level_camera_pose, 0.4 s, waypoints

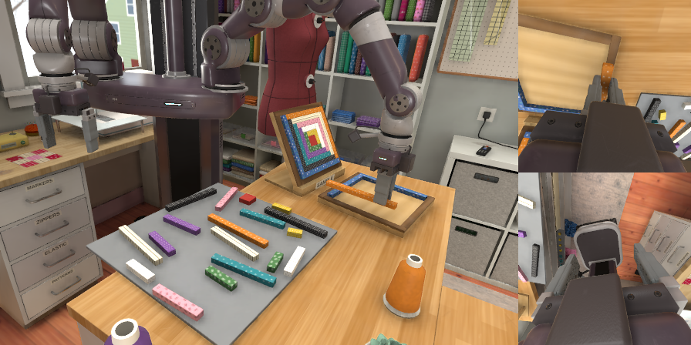R -412 269 703, 0 100 0, -99 0 15, 94. L 306 351 674, 1 100 -2, -66 -1 -75, 15. Base. Camera 1130, 2 41 91, 100 -5 0
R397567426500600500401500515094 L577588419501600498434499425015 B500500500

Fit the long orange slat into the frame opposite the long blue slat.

L585590421502600498433500426000
